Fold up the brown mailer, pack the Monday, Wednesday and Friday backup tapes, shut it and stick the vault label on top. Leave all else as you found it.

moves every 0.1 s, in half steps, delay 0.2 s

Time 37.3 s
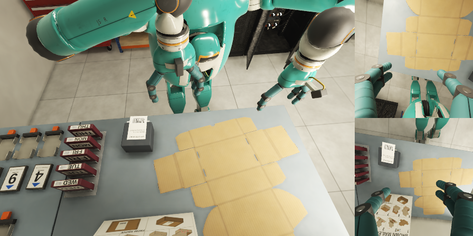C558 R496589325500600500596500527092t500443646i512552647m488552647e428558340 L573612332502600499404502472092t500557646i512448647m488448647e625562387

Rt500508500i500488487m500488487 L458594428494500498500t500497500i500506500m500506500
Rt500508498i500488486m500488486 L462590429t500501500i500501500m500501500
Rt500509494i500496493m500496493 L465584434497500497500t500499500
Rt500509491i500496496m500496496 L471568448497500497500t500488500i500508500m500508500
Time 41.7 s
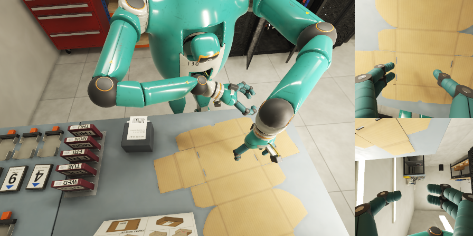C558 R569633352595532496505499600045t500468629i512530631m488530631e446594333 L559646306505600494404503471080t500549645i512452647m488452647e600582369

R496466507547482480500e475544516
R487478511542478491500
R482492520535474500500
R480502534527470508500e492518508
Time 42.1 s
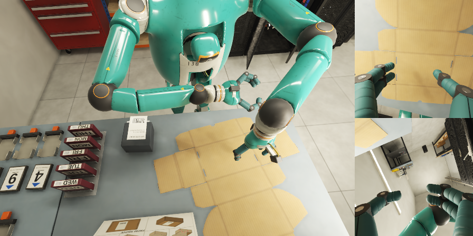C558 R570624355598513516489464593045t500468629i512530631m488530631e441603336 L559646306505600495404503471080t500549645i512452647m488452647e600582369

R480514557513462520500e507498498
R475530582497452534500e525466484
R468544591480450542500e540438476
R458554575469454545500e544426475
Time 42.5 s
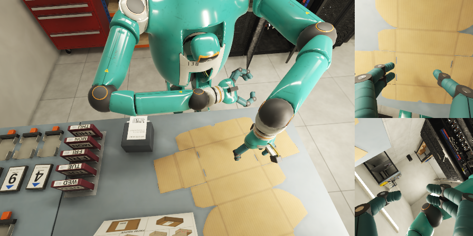C558 R566626365589518542472448581045t500468629i512530631m488530631e439606337 L559646306505600494404503471080t500549645i512452647m488452647e600582369

R450558552464460546500e545422480
R445558524462468547500e544424485
R444554501460476547500e540424491
R443548482458484544500e537428496
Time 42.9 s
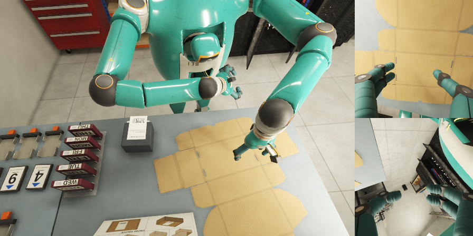C558 R555638380560555558462456581045t500468629i512530631m488530631e448592332 L559646306505600495404503471080t500549645i512452647m488452647e600582369

R445540468458488540500e534430499
R448530454457494536500e531434502
R453522447457498534500e528440504
R460514443459500528500
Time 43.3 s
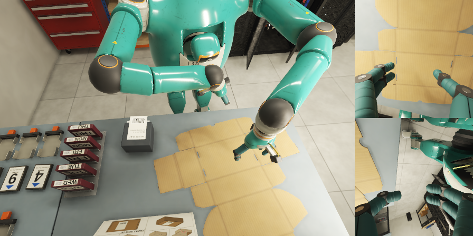C558 R543648374532585541464471589045t500468629i512530631m488530631e455577331 L559646306505600495404503471080t500549645i512452647m488452647e600582369

R464506442460502524500
R470498446465502519500
R475494449468502516500
R480492455471504513500
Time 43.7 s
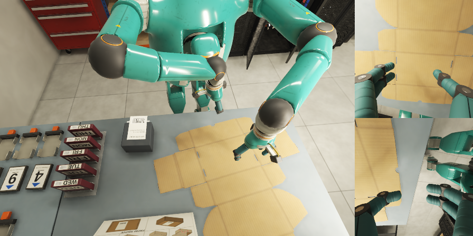C558 R534651361514598513469492595045t500468629i512530631m488530631e460565332 L559646306505600495404503471080t500549645i512452647m488452647e600582369

R484492462476504510500
R488492470481504507500
R492492477486502504500
R496494486
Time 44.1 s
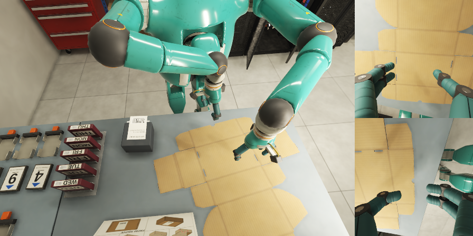C558 R529650351505600493471508595045t500468629i512530631m488530631e463558334 L559646306505600495404503471080t500549645i512452647m488452647e600582369

R497498495498500501500
hold
hold
R499524498500502500500 L493520496502500494500
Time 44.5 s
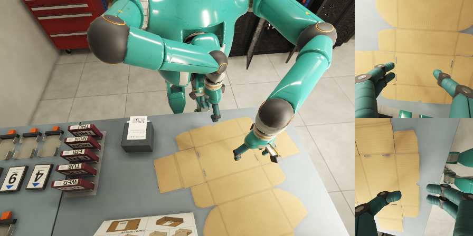C558 R528649349504599489472512595045t500468629i512530631m488530631e463556335 L559646306505600495404503471080t500549645i512452647m488452647e600582369

R497550495 L486544492505502491500
R494580490500502500500 L478566490510502488500
R495594488498502499500e518560488 L477572485511500484500
R494592490e519558493 L477574485511500484500
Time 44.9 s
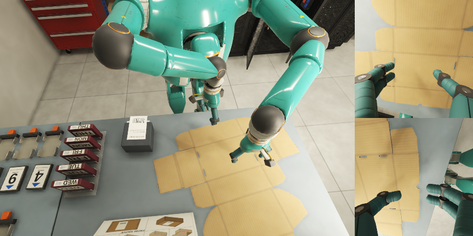C558 R528656348503599489473512595045t500468629i512530631m488530631e464560334 L557652305509600497404508472080t500549645i512452647m488452647e595584367

R496574493 L480566488508500486500
R497550495 L489550495505500491500
R500534500 L496538499
R502524501500502500500 L502528499
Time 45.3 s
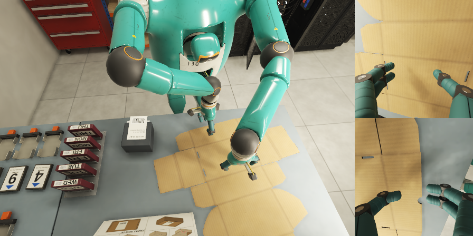C558 R527674346503599488473512596045t500468629i512530631m488530631e468572332 L553668302519598505406520473080t500549645i512452647m488452647e575593365

R502520501 L502524501
R500512500500500500500 L500514500
hold
hold
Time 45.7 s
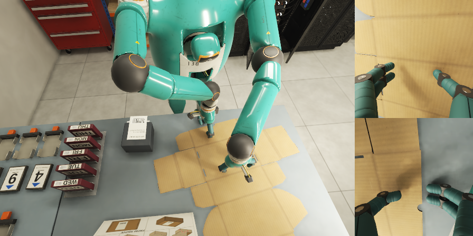C558 R527679346503599488474513596045t500468629i512530631m488530631e469577332 L553673302520598505406520473079t500549645i512452647m488452647e569597366

L502506501501500498500
Lt500502501
hold
Lt500503501
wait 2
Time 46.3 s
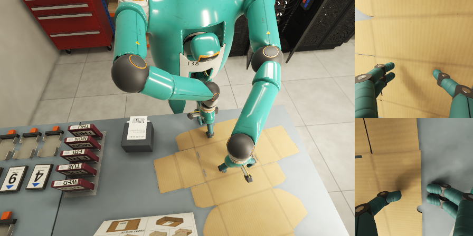C558 R527679346503599488474513596045t500468629i512530631m488530631e469577332 L552673302519598505406520474078t500548645i512452647m488452647e570598366

hold
hold
R499498496 Lt500504501
hold
R501500498 Lt500504500
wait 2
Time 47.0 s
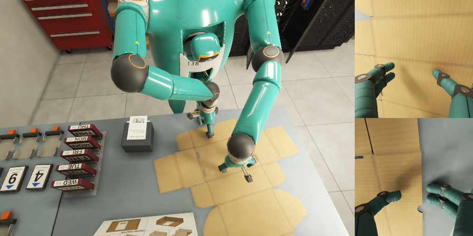C558 R527679346503599488474513596045t500468629i512530631m488530631e468577332 L553673302519598505406520474079t500548646i512452647m488452647e570597366

R501504498 Lt500505500
R500508500
Lt500505500
hold
hold
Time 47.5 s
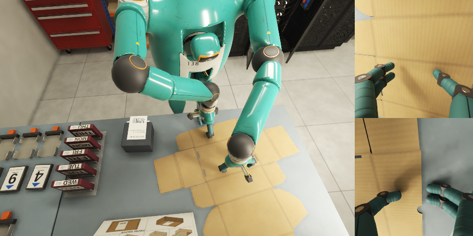C558 R527680346503599488474512596044t500468629i512530630m488530630e469578332 L553673302519598505406520474079t500549646i512452647m488452647e570597366

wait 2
R505504483 L500514500
R509504467 L500520500
R509504461i500501501m500501501 L502526501
R508504465 L502530501t500506500
R507498469e502492499 Lt500507500
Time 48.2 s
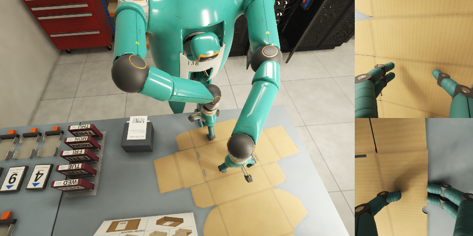C558 R528680343503599488474512596047t500468629i512532630m488532630e469578332 L552673302518598504405519474078t500547645i512452647m488452647e569598366

R505492474i500494500m500494500 Lt500508501
R505486476i500491499m500491499 Lt500510501
R504478478i500489498m500489498
R505472474492500498500i500487497m500487497 Lt500512501
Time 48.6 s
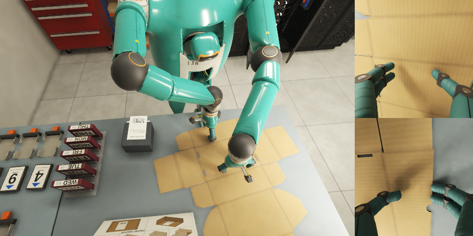C558 R528678341503599489474511596053t500469629i512539632m488539632e469577332 L552673302517599504405517474076t500545644i512452647m488452647e569598366

R506472471488500497500i500485497m500485497 Lt500512501
R507470469487502496500i500484496m500484496 Lt500512501
R509468469485502496500i500484496m500484496 L499528510
R510466465483500495500i500484495m500484495
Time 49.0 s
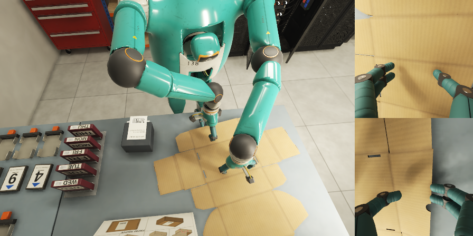C558 R529674339504599485473515595051t500469629i512537633m488537632e468573332 L553673300517599503405517473080t500550645i512452647m488452647e570598366

R508472473485500496500i500489496m500489496 Lt500505501
R496492513488500497500i500503501m500503501 Lt500504501
R487510544490500497500i500507502m500508502e515504500 Lt500503501
R484532558490500497500i500507502e523524500 Lt500502501
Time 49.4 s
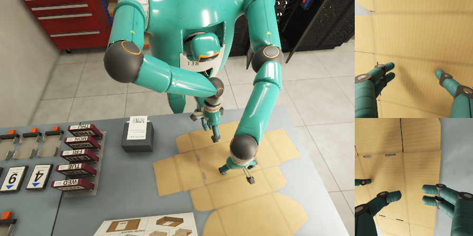C558 R530668335507596475475526593037t500468629i512522628m488522628e467569332 L553673300516599503405516472084t500553645i512452647m488452647e570598366

R485546552490500497500e525542499 Lt500502501
R491546531494500498500m500502501 Lt500501501
R498536506496500499500 Lt500501501
R504518478i500501500 Lt500500501
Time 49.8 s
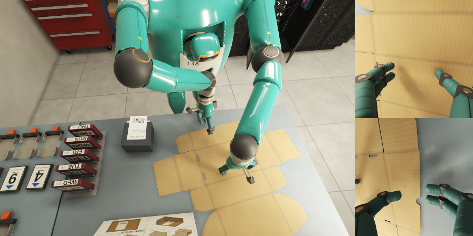C558 R527675346508594468475533591044t500469629i512529630m488530630e471574332 L553673300516599503405516472083t500553645i512452647m488452647e570598366

R508504465
R509498459i500501501 Lt500499502
R508490463i500501501m500501501e496482501
R508472473e496470501 Lt500498502
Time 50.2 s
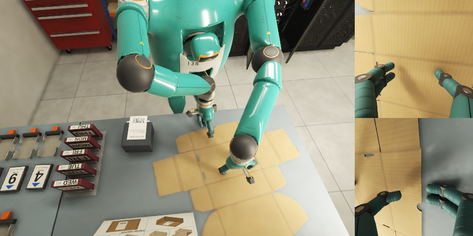C558 R528678342509594467475534591044t500469629i512530630m488530630e472578332 L552673300516599503405516471083t500552645i512452647m488452647e570598366

R507454475e491460502 Lt500499501
R509446469i500495499e487454503 Lt500498501
R510442457i500493498m500494498e484452504 L502530515507504490500
R514446444i500490498m500491498e484458504
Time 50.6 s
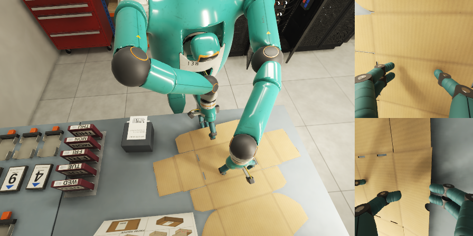C558 R529672339508594468475533591051t500469629i512537632m488536632e470573332 L552673300516599502406516471082t500551646i512452647m488452647e570598366

R517456432i500488498m500489498e486468504 Lt500497501
R516472421i500486498m500487498e489482503 Lt500497500
R514490413494502498500i500486498m500486498e490496499 Lt500497500
R497514414494502498500i500489500e487512496 Lt500497500
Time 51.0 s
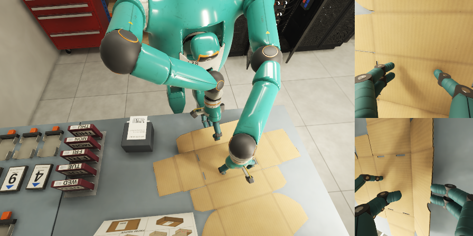C558 R531660331508595469475532591051t500469629i512536630m488536630e467564333 L552673301516599502406516472081t500550646i512452647m488452647e569598366

R479532426494500500500i500496503m500496503
R467538434492500500500i500502505m500503506 Lt500497501
R475522441491500495500i500502504m500505503
R486522453i500503503m500505502
